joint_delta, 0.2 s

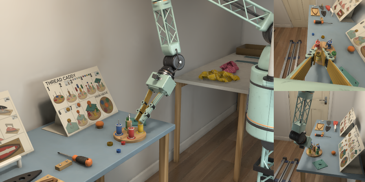R joints -30 57 136 139 53 -12, 512 487 96, 12 68 -72, 98 -18 0, 19. Torso joints 306. Base. Camera -423 1753 713, 58 -76 -29, -80 -60 -1

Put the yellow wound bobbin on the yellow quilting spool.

R500500500500500500515 B500500500
